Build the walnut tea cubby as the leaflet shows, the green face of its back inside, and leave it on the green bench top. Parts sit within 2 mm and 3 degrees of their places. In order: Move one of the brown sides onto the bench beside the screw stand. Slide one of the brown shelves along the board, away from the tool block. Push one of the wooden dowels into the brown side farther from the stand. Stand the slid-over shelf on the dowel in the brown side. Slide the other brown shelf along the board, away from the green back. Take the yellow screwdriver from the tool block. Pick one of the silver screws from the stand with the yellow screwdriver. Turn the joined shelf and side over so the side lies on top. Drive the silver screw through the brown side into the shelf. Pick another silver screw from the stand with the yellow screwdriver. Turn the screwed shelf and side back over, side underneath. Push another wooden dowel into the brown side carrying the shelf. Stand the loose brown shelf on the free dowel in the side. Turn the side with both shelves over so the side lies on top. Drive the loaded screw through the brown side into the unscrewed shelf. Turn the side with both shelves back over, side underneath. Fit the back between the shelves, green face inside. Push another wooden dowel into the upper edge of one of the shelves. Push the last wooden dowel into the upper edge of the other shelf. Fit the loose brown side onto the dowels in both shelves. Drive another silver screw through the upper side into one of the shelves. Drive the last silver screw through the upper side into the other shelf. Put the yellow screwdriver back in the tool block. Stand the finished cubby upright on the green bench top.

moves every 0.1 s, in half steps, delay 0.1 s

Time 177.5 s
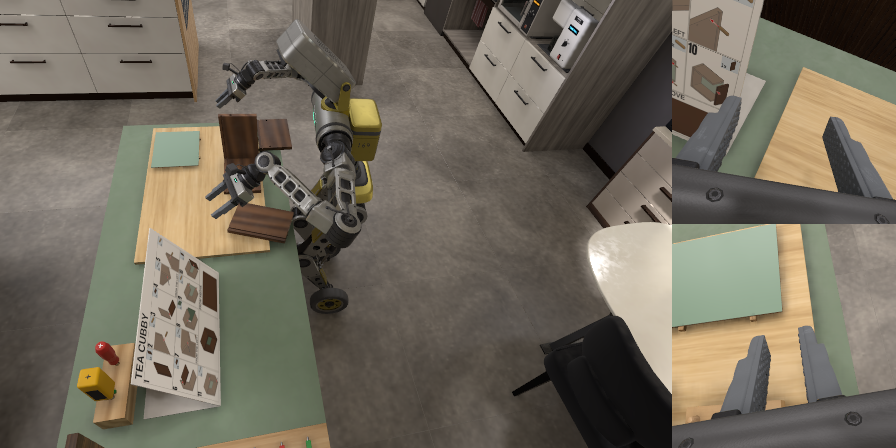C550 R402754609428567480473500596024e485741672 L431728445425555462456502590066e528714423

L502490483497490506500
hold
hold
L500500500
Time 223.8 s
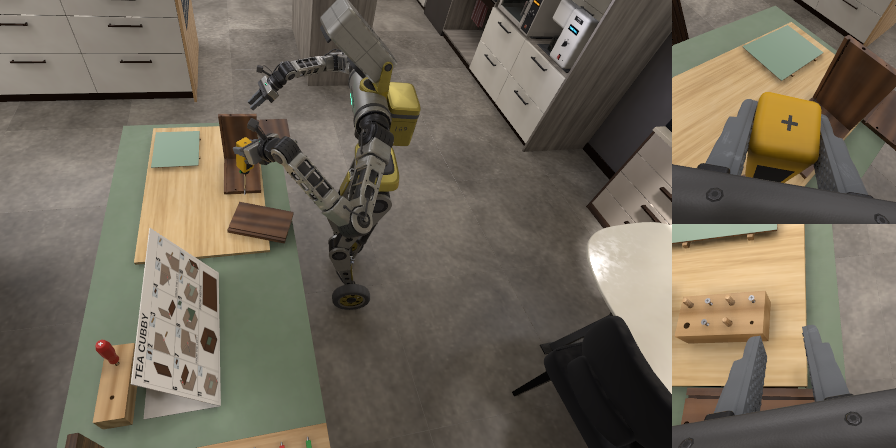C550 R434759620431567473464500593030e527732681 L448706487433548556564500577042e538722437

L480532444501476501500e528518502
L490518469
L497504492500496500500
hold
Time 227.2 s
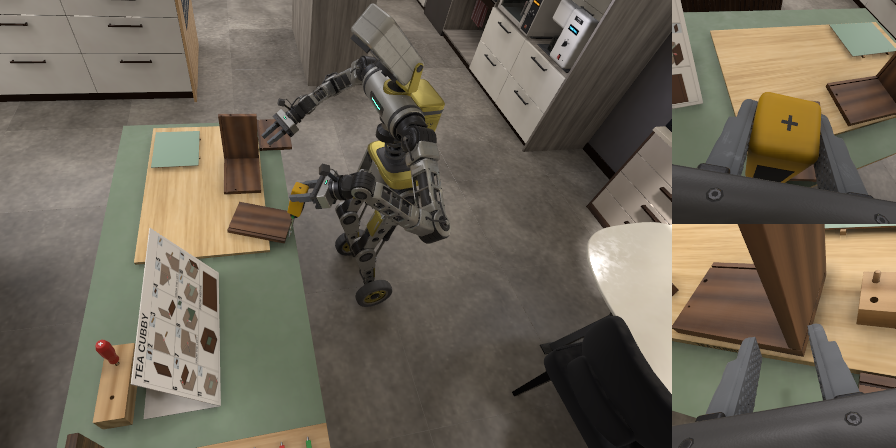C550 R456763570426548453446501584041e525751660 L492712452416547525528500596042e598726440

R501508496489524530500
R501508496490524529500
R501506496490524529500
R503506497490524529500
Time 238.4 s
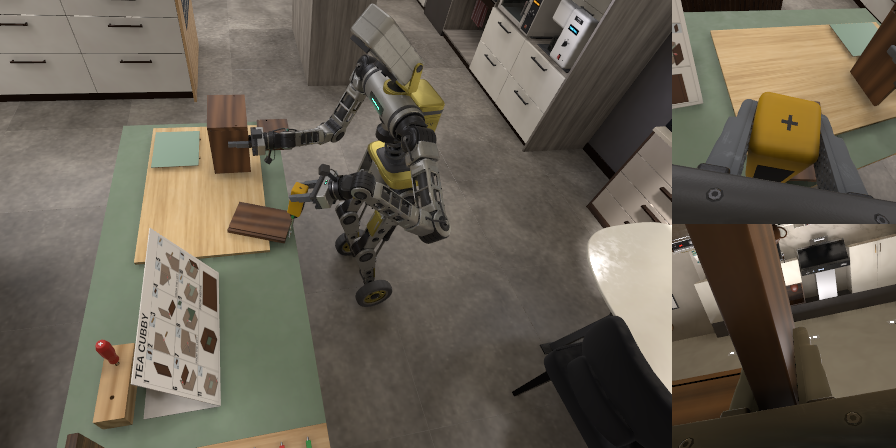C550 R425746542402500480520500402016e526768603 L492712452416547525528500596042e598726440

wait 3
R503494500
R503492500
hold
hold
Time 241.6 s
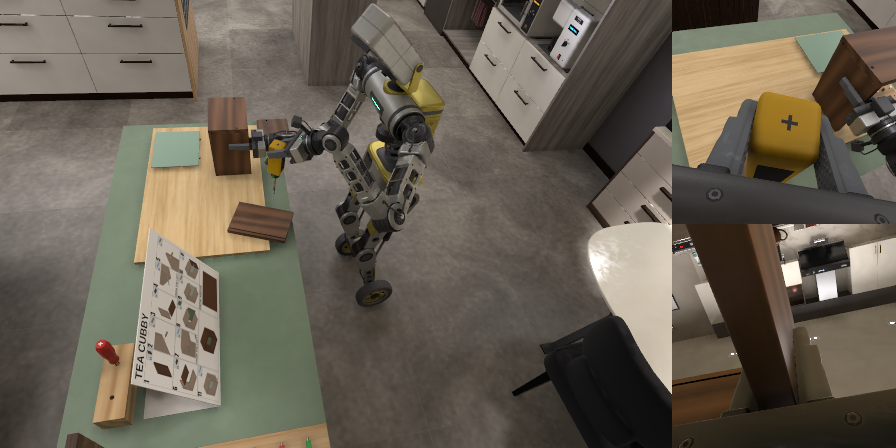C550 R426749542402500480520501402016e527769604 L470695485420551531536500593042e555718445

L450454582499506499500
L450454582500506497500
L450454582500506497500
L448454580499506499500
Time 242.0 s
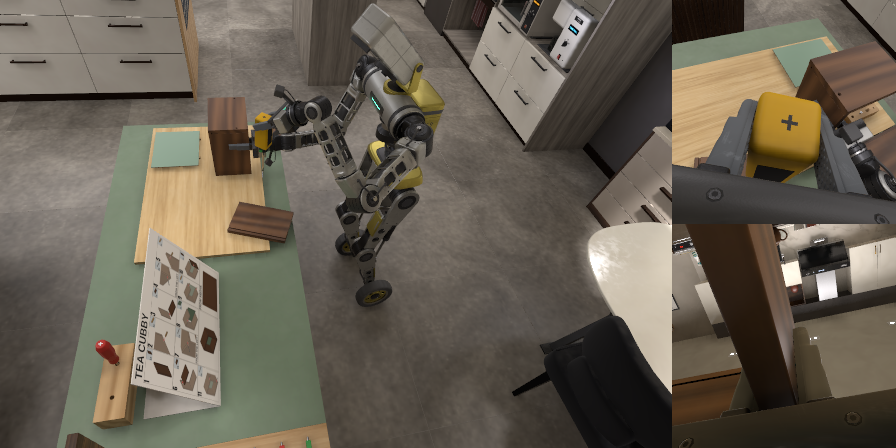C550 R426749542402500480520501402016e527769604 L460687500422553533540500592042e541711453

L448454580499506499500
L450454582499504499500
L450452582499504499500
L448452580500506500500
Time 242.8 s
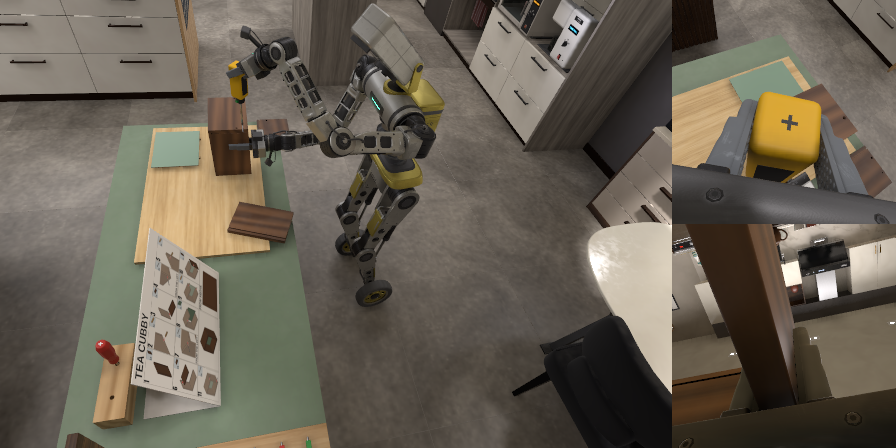C550 R426749542402500480520501402016e527769604 L437668536428558539547500588042e520686485

L471514544500502500500
L489538515501502501500
L497532494
L500510494
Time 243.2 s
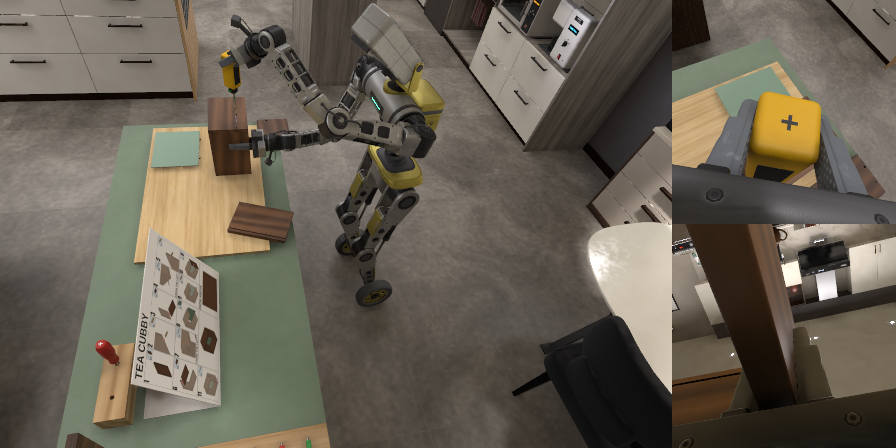C550 R426749542402500480520500402016e527769604 L431670547429559540549501587042e518683496

hold
hold
R500500500
hold
hold
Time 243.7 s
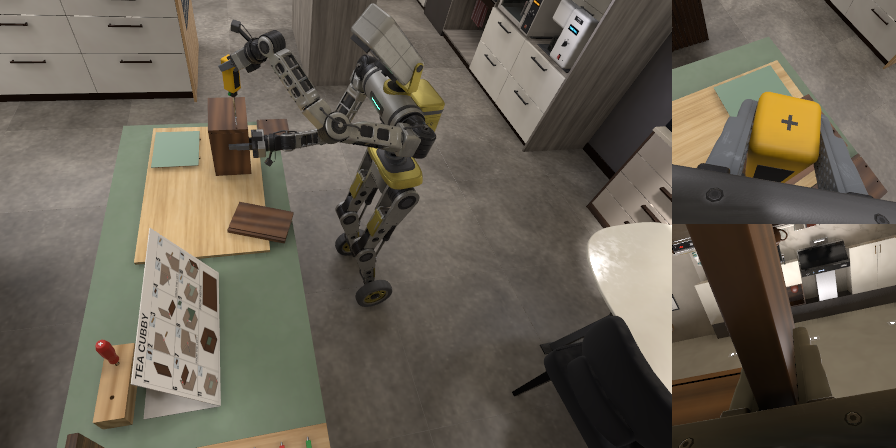C550 R426749542402500480520501402016e527769604 L431671546429558540550500587042e518684495

hold
hold
hold
hold
L501504499
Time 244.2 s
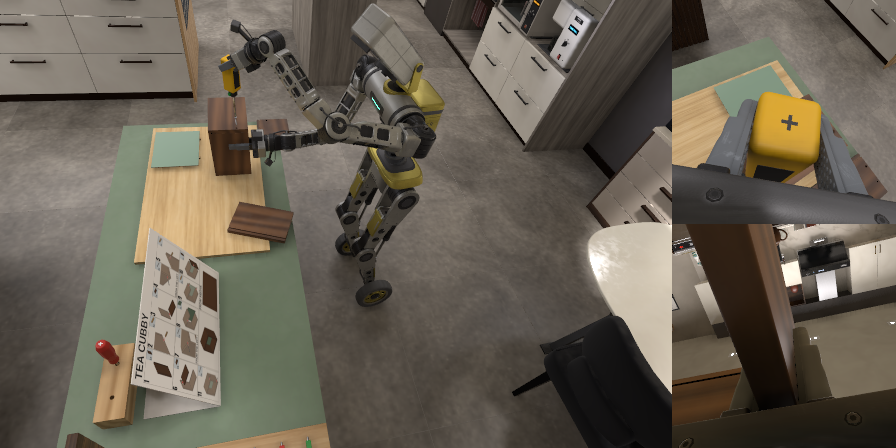C550 R426749542402500480520501402016e527769604 L431671546429558540550500587042e518684495

L501508499
L499510499
L500508500e496514504
L500504500e497510503
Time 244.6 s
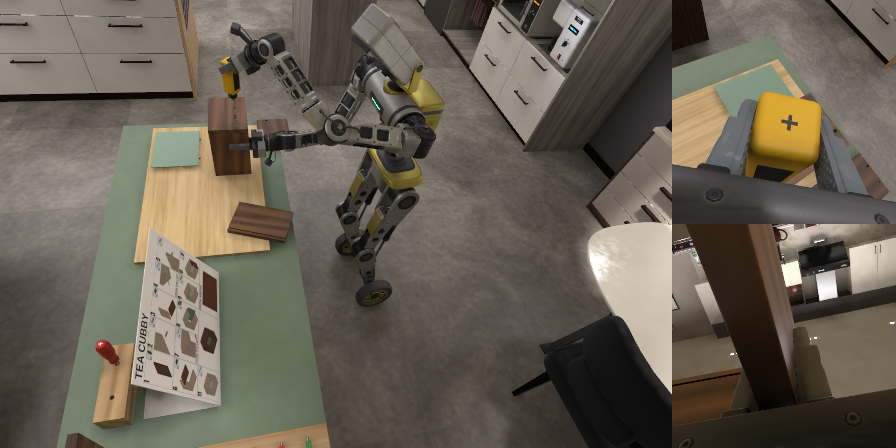C550 R426749542402500480520501402016e527769604 L430673546429558540550500587042e518685494

hold
hold
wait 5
L501500501
hold
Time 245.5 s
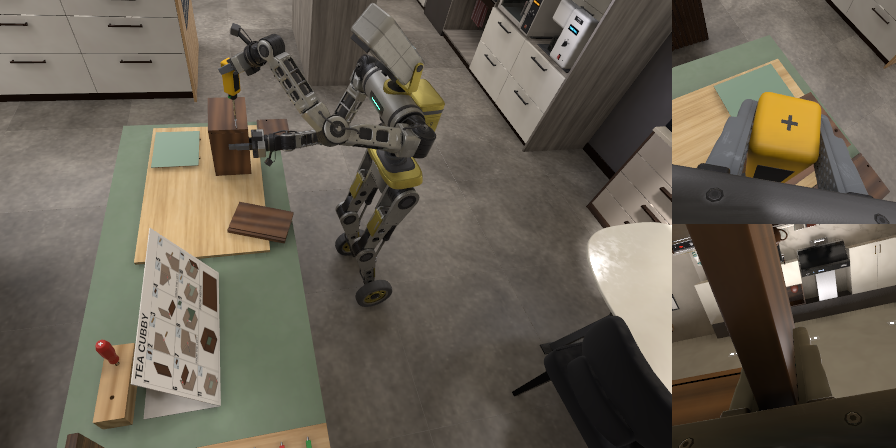C550 R426749542402500480520501402016e527768604 L430674546429558540550500587042e518686494

L501504501
L500506500
L501508499
L501506499
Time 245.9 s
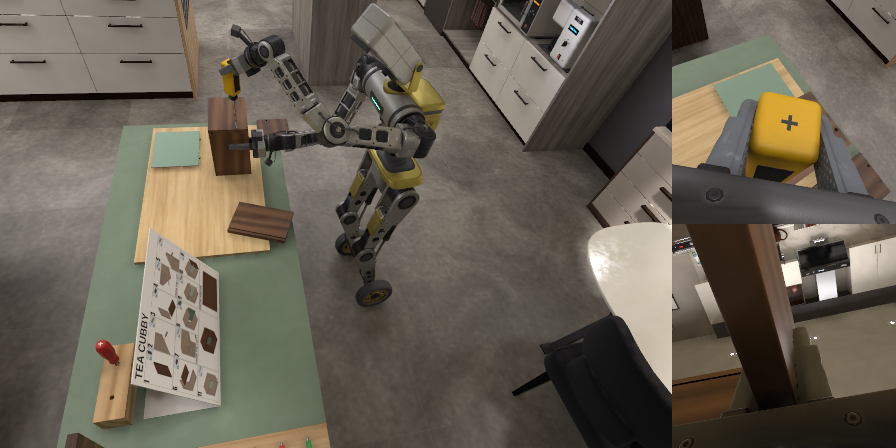C550 R426749542402500480520501402016e527768604 L430675546429558540550500587042e517687494

hold
L501500501
hold
hold
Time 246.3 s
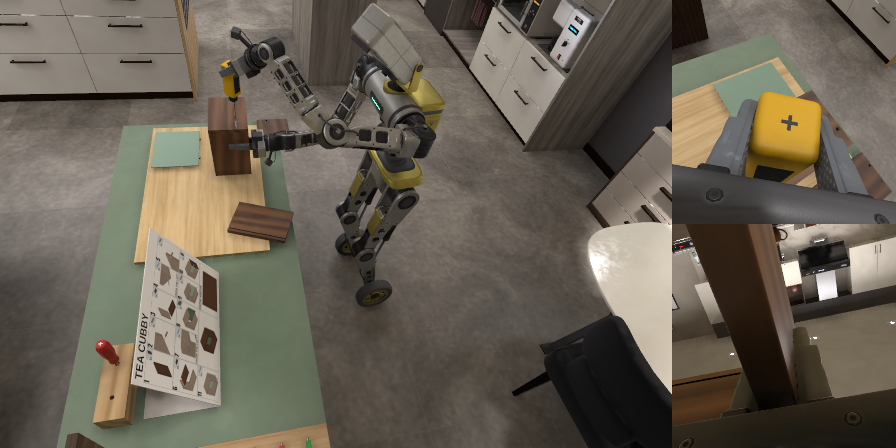C550 R426749542402500480520501402016e527768604 L430676546429558540550500587042e517688493

hold
hold
hold
hold
L500504500
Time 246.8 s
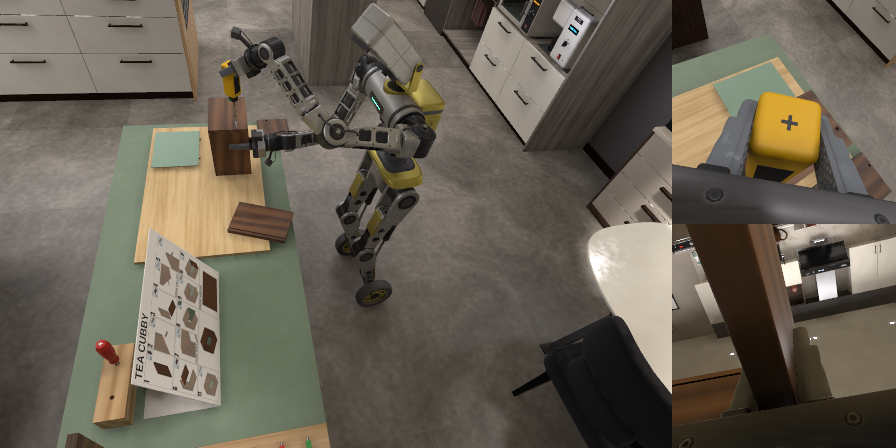C550 R426749542402500480520501402016e527768604 L431676546429558540550500587042e517688493

L500510500
L500512500
L500510500
L500508500
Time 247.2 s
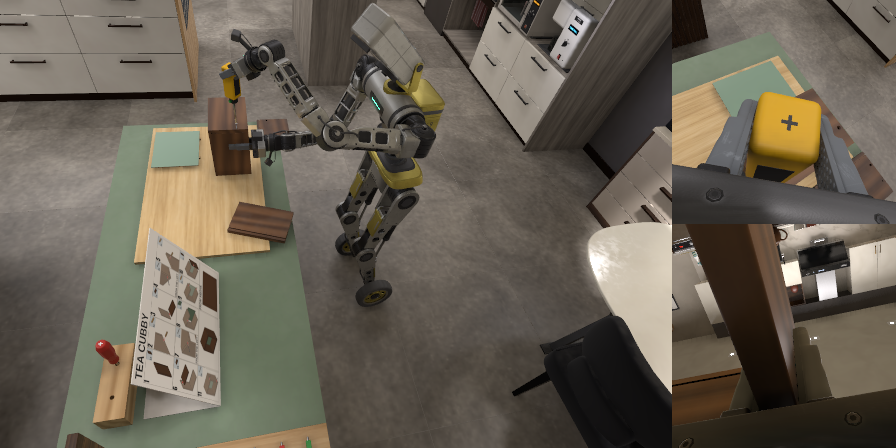C550 R426749542402500480520501402016e527768604 L430679546429558540550500587042e517690493

L501508499
hold
hold
hold
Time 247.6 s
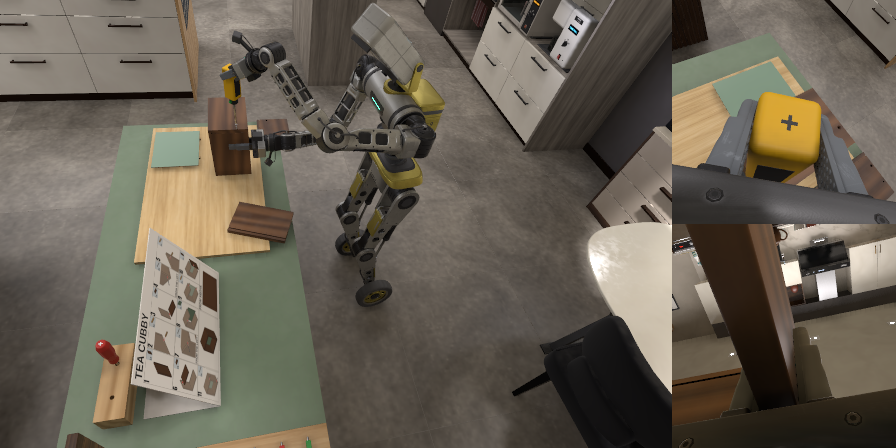C550 R426749542402500480520501402016e527768604 L431679546429558541550500587042e517691492

L497510500
L497512500
L496518502
L496524502
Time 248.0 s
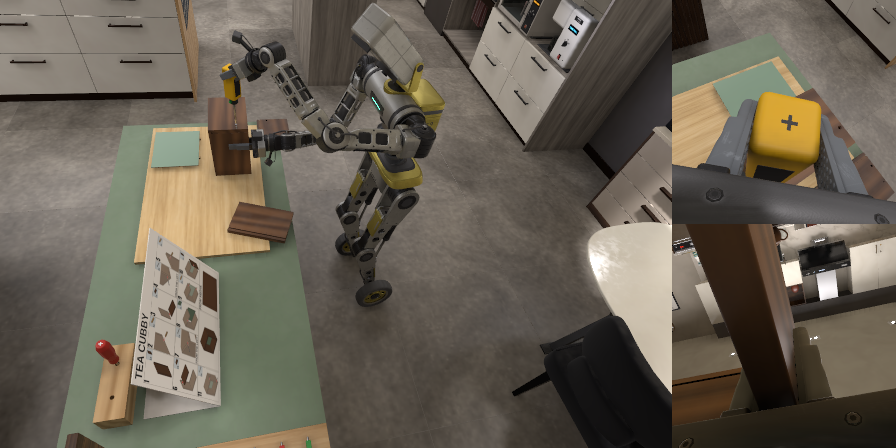C550 R426749542402500481519500402016e527768604 L431679546429558540550501587042e517691492

L494526500
hold
hold
L494526500
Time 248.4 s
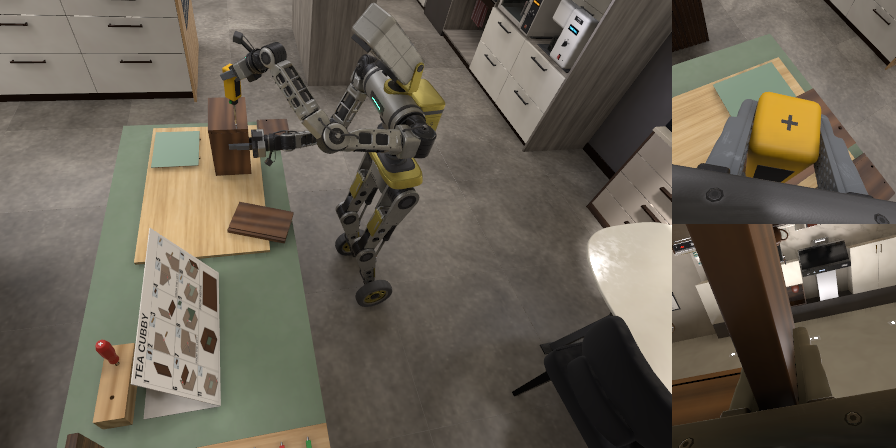C550 R426749542402500481519500402016e527768604 L431679546429557540550501587042e517691492

hold
L492526500
hold
L493526502
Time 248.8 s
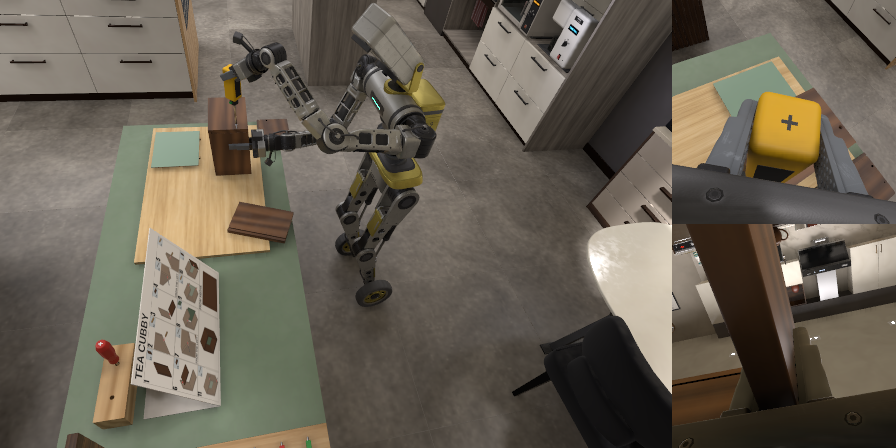C550 R426749542402500481519500402016e527768604 L431679546429557540549501587042e517692492

hold
hold
hold
L493524502
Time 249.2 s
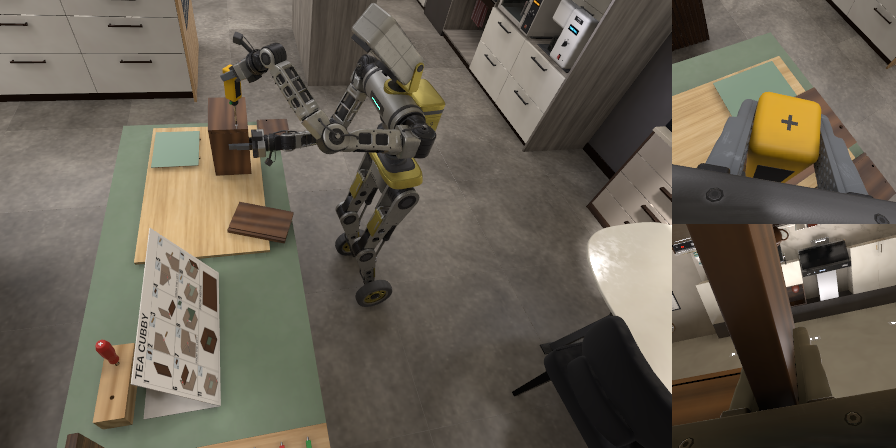C550 R426749542402500481519500402016e527768604 L431680546429558540549501587042e517692492

hold
L493524502
hold
L494524500
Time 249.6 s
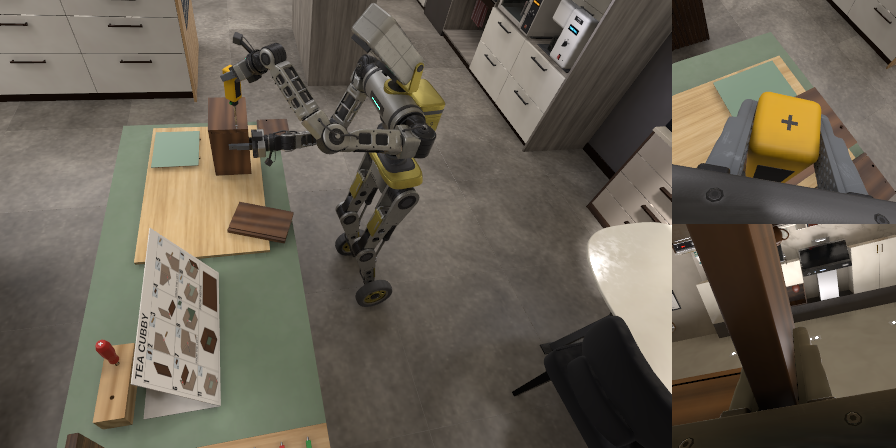C550 R426749542402500481519500402016e527768604 L431680546429558540549501587042e517692492

L494524500
hold
L493524502
hold
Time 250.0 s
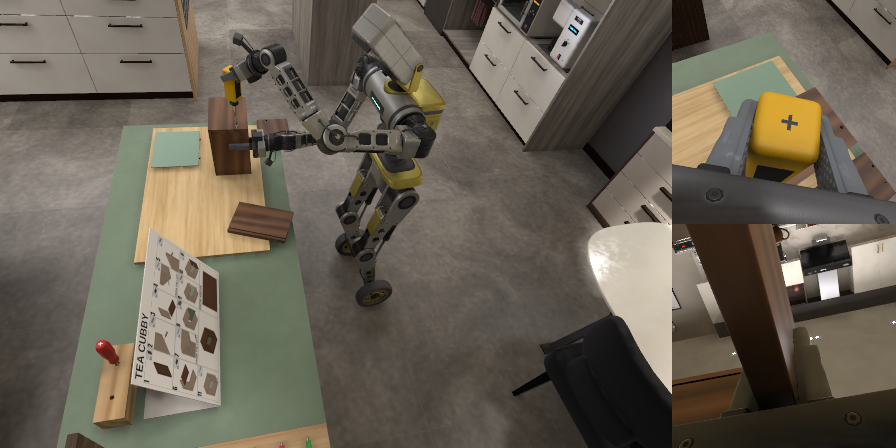C550 R426749542402500481519500402016e527768603 L431680546429557540549501587042e517692491

L493524502
hold
hold
L494524500
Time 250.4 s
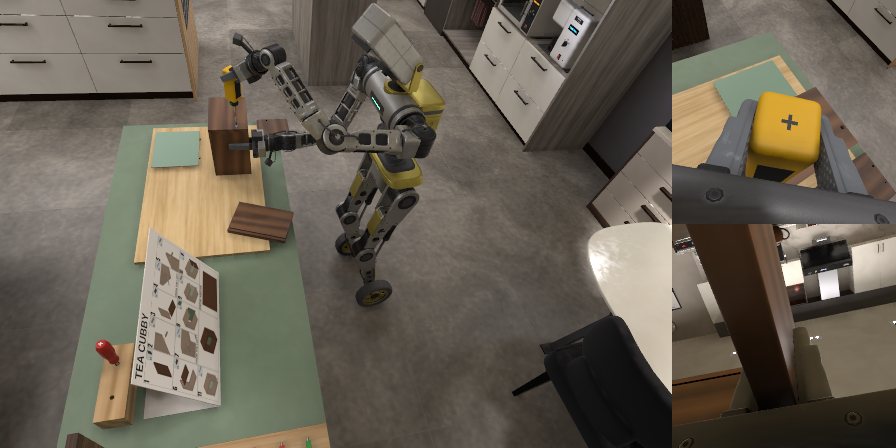C550 R426749542402500481519500402016e527768603 L431681546429558540549501587042e517692492

hold
L493524502
L493524502
hold
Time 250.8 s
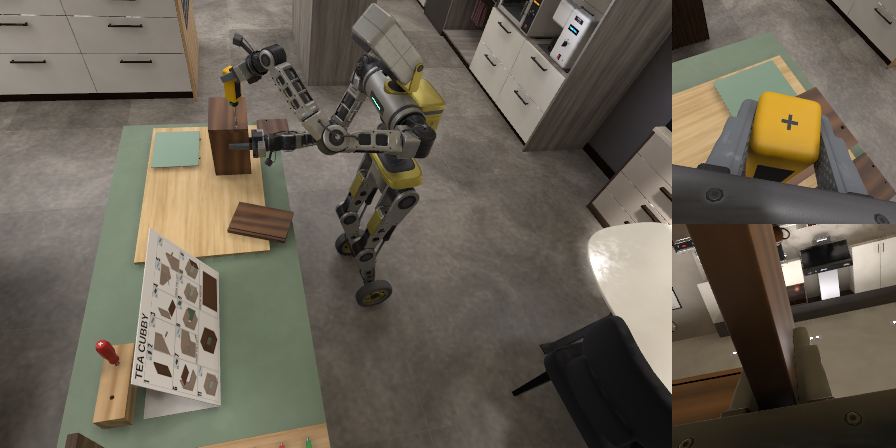C550 R426749542402500481519500402016e527768603 L431681546429558540549501587042e517693491

L494524500
L494524500
hold
L493524502
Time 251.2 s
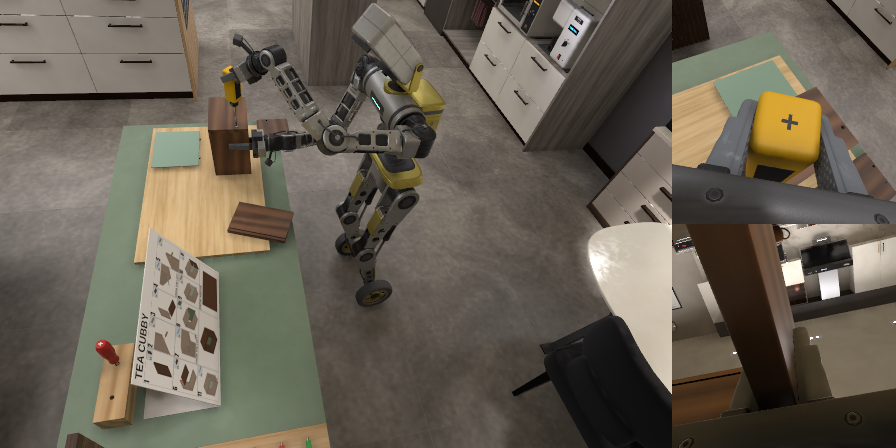C550 R426749542402500482518501402016e527768603 L431681546428557540549501587042e517693491

hold
L493524502
hold
L494526500
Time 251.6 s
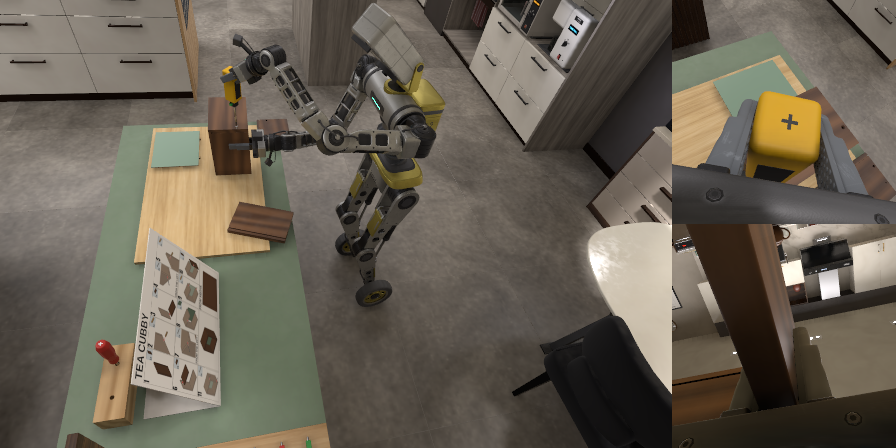C550 R426749542402500482518500402016e527768603 L431681546429558540549500587042e517693491

hold
hold
L493526502
hold
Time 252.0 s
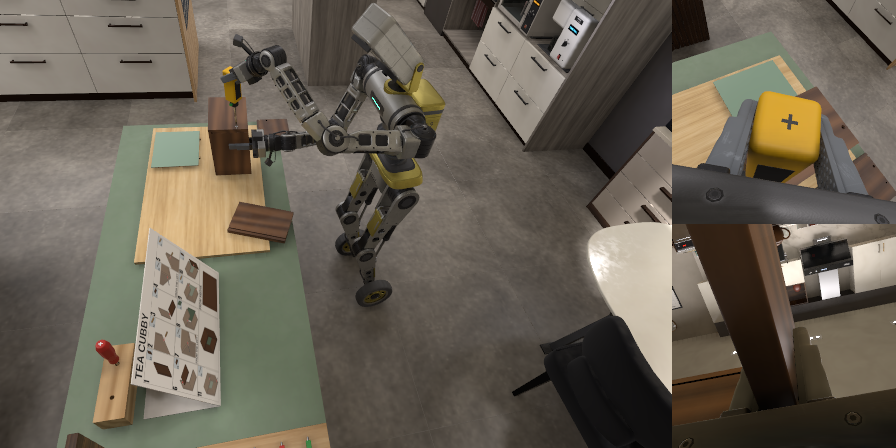C550 R426749542402500482518501402016e527768603 L431681546428557540549501587042e517693491

hold
hold
L493526502
hold
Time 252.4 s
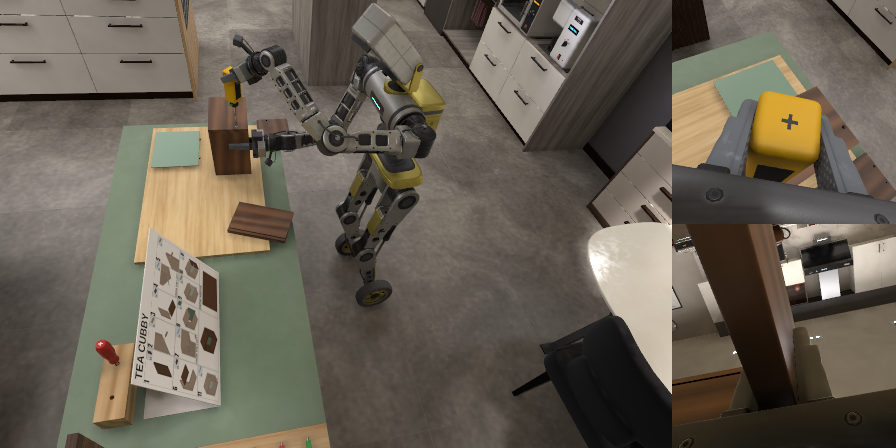C550 R426749542402500482518501402016e527768603 L431682546428557540549501587042e517693491

hold
L494526500
hold
hold
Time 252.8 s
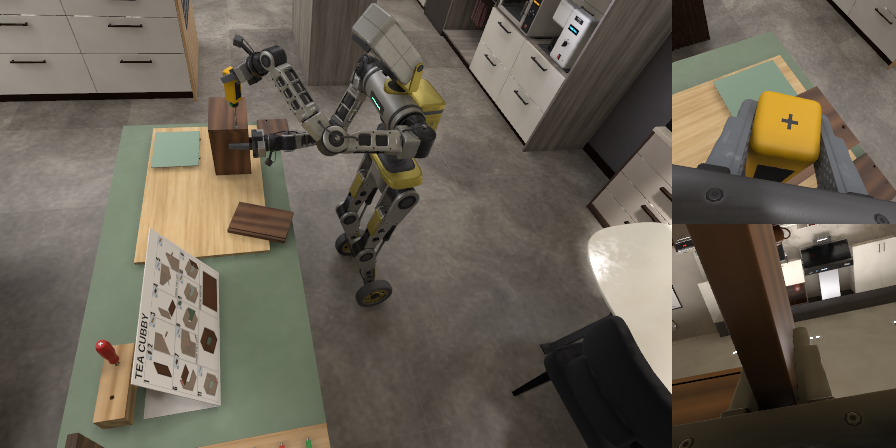C550 R426749542402500482518501402016e527768603 L431682546428557540549501587042e517693491

L493528502
hold
hold
hold
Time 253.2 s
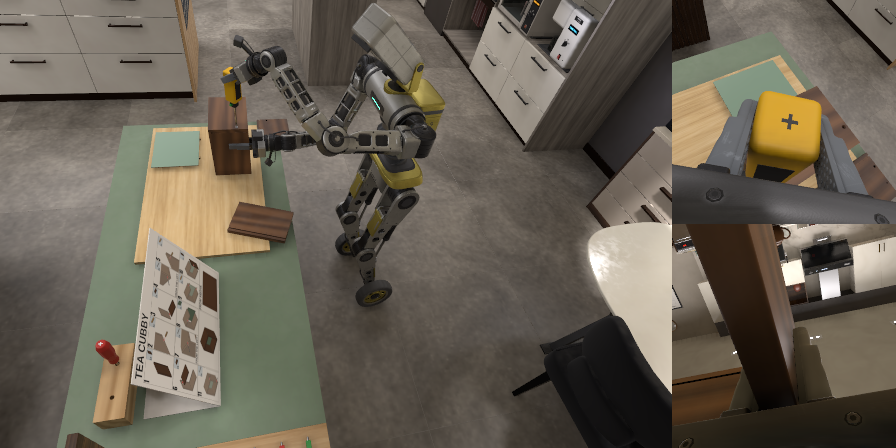C550 R426749542402500482518501402016e527768603 L431682546428557540549501587042e517694491

hold
L493528502
hold
hold
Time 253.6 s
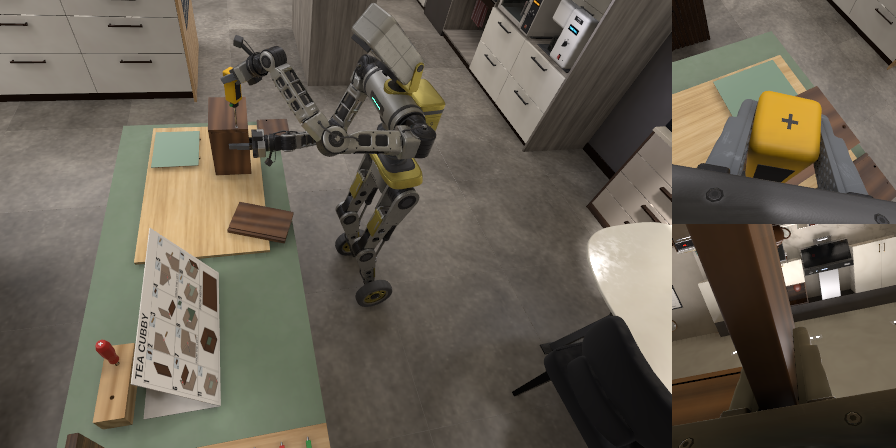C550 R426749542402500482518501402016e527768603 L431682546428557540549501587042e517694491

L493528499
hold
hold
hold
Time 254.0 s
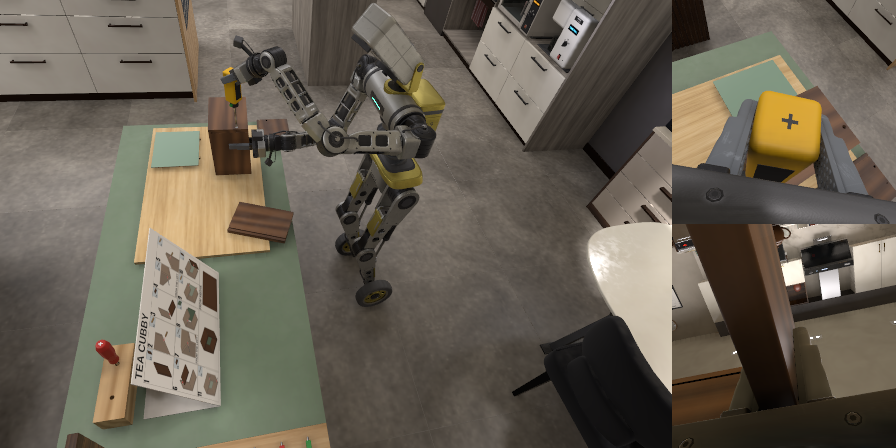C550 R426749542402500482518501402016e527768603 L431682546428557540549501587042e517694491

L493526502
hold
hold
hold
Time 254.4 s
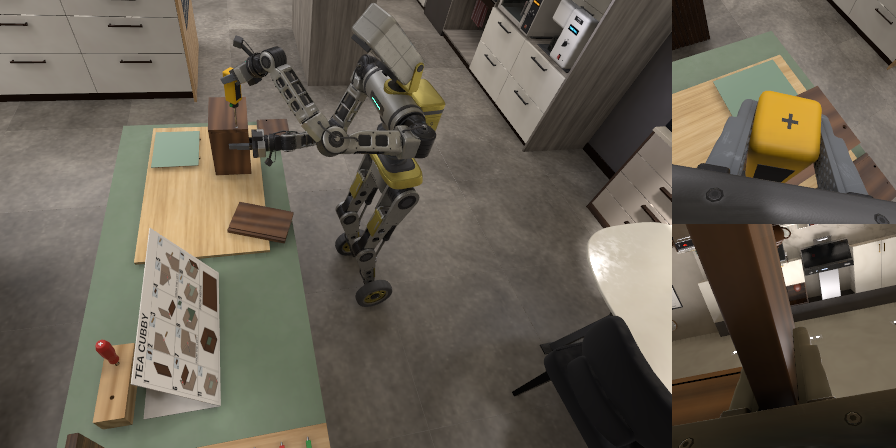C550 R426749542402500482518501402016e527768603 L431682546428557540549501587042e517694491

hold
hold
hold
hold
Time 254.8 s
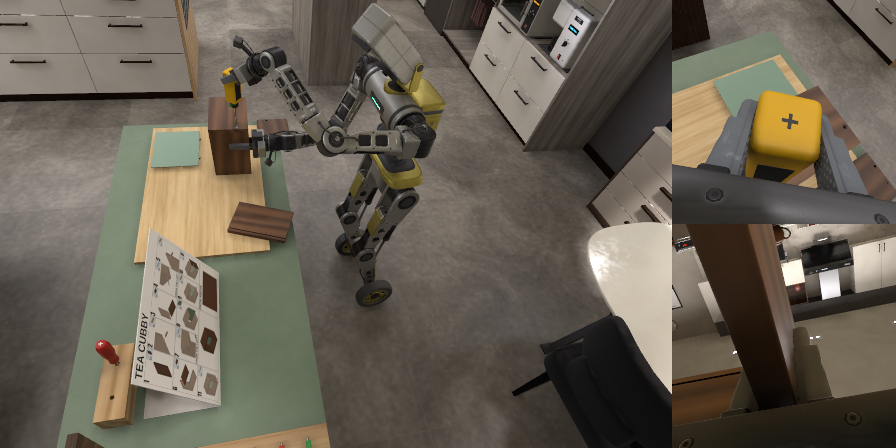C550 R426749542402500482518501402016e527768603 L431682546428557540549501587042e517694491

hold
hold
hold
hold
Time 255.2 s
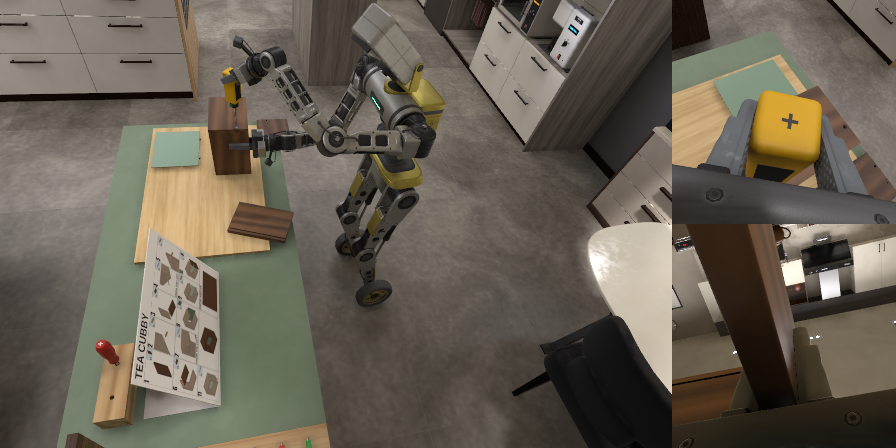C550 R426748542402500482518501402016e527768603 L431683546428557540549501587042e517694491

hold
hold
hold
hold
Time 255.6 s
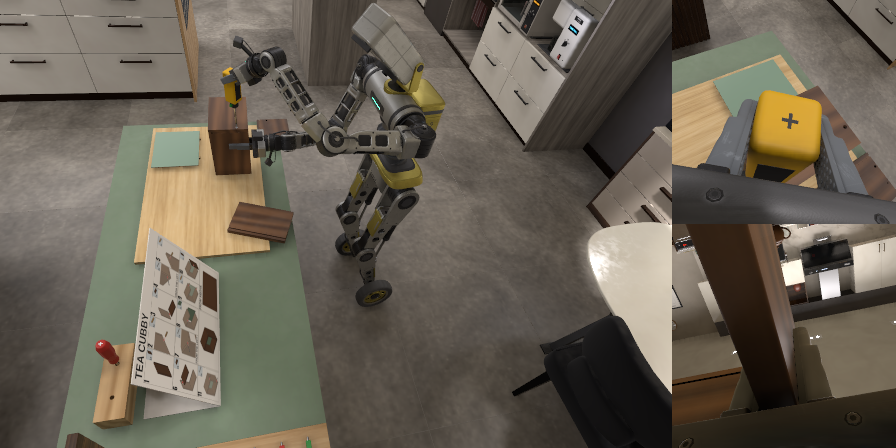C550 R426748542402500482518501402016e527768603 L431683546428557540549501587042e517694491

hold
L494526500
hold
L494528500
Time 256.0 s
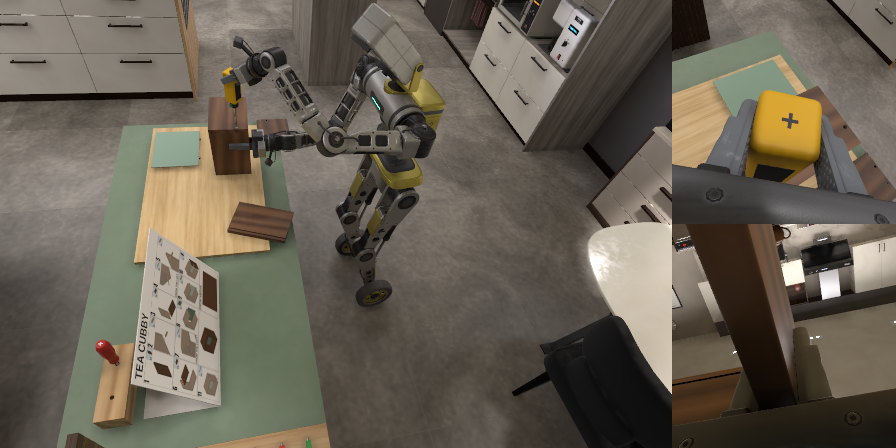C550 R426748542402500482518501402016e527768603 L431683546428557540549501587042e517694491

hold
hold
hold
hold
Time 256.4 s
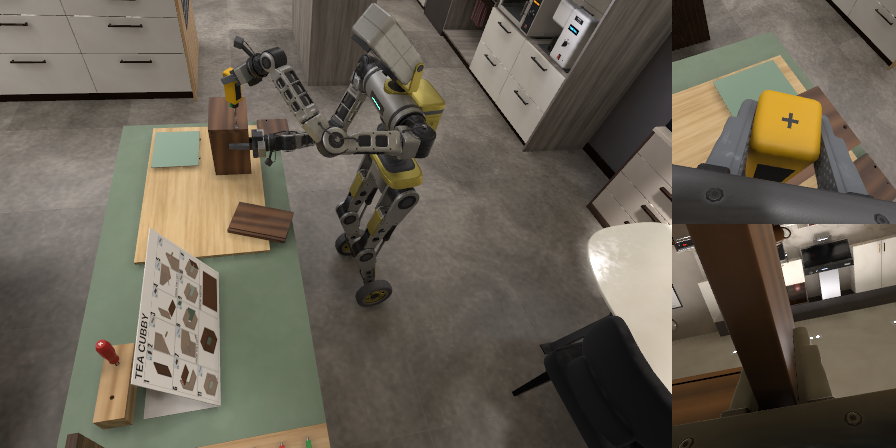C550 R426748542402500482518501402016e527768603 L431683546428557540549501587042e517694491

hold
hold
hold
hold
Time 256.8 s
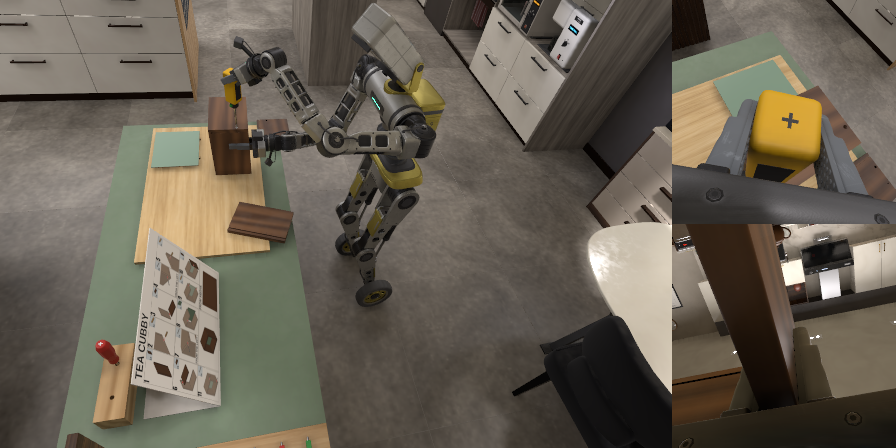C550 R426748542402500482518501402016e527768603 L431683546428557540549501587042e517694491

hold
L494528500
hold
hold
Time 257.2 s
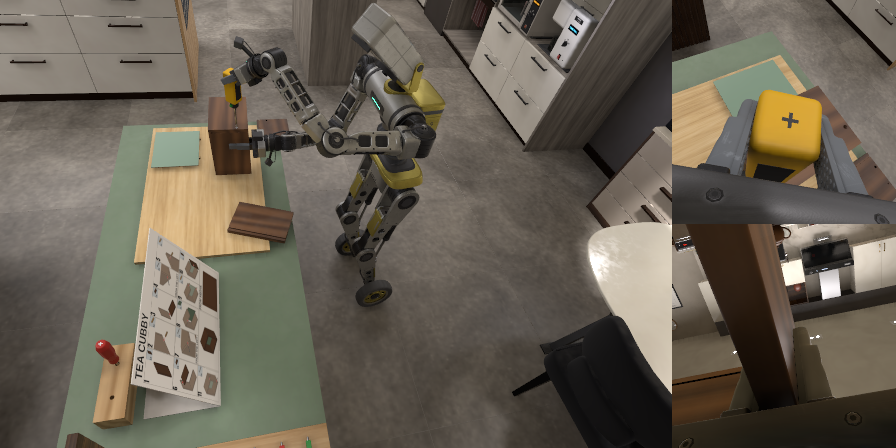C550 R426748542402500482518501402016e527768603 L431683546428557540549501587042e517694491

hold
hold
hold
hold
